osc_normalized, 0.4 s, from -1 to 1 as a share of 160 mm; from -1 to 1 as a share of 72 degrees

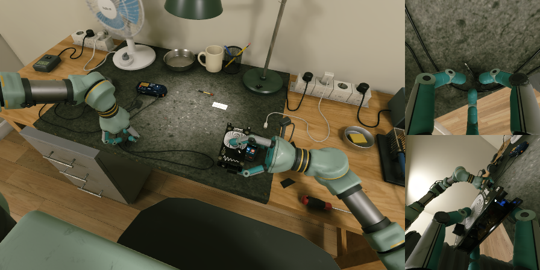R 433 57 160, -6 100 -1, 0 -1 -100, 57, tips 0 -11 146, 38 31 146, -38 31 147. L 444 438 13, 10 -1 -99, -5 -100 0, 27, tips 0 22 133, 18 -11 133, -19 -11 133. Camera 96 27 627, 58 20 -79, 33 -94 0

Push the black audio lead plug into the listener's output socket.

[0.000, 0.000, 0.000, 0.000, 0.000, 0.000, 0.41, 0.000, 0.000, 0.000, 0.000, 0.000, 0.000, 0.000, 0.000, 0.000, 0.001, -0.001, -0.032, 0.000, 0.000, 0.000, 0.61, 0.000, 0.000, 0.000, 0.000, 0.000, 0.000, 0.000, 0.000, 0.000]
